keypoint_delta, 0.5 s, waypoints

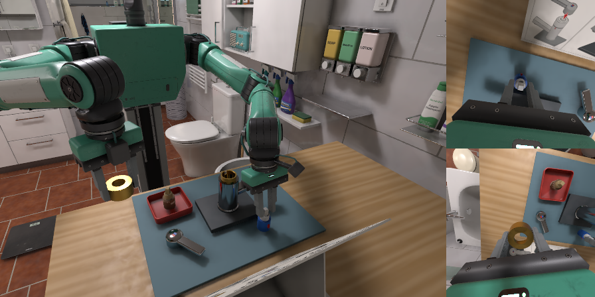R -203 312 392, 0 100 0, 70 0 71, 49. L 114 456 485, 9 98 -16, -87 0 -50, 28. Base. Camera 531, 0 49 87, 100 -1 0

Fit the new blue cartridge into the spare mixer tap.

R500500500507500507493500493 L501500500522500514474501486 B500500500
